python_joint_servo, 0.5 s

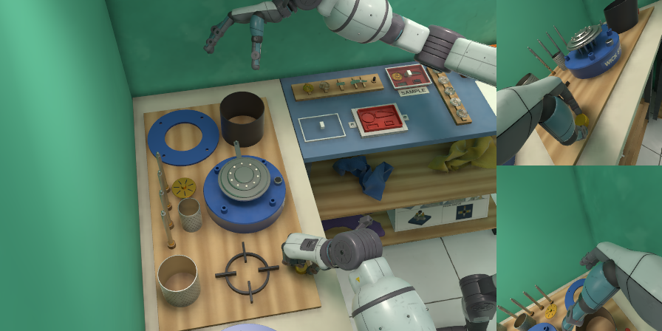R joints 58 58 -2 87 71 -60 49, 829 -567 1108, 42 64 -65, 84 -54 1, 119, tips 21 -14 152, 30 130 154, 6 130 155. L joints 82 28 -71 108 35 -73 46, 689 -74 834, 0 0 -100, -88 47 -1, 14, tips 21 -32 153, 24 -80 154, 9 -54 83. Torso joints 442. Base. Camera 852 490 2049, -3 -59 -81, -100 7 -1
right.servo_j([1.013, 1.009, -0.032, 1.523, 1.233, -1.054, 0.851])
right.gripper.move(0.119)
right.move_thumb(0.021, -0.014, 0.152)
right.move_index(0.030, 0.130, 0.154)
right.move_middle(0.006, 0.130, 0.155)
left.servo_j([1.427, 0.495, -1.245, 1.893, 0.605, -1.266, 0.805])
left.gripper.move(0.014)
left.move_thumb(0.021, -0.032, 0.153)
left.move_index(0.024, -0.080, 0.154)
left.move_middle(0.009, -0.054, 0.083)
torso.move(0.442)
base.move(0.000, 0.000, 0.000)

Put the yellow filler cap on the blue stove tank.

right.servo_j([1.015, 1.008, -0.033, 1.522, 1.232, -1.054, 0.851])
left.servo_j([1.500, 0.457, -1.240, 1.928, 0.752, -1.263, 0.647])
left.gripper.move(0.000)
left.move_thumb(0.022, -0.043, 0.151)
left.move_index(0.025, -0.069, 0.152)
left.move_middle(0.009, -0.055, 0.079)
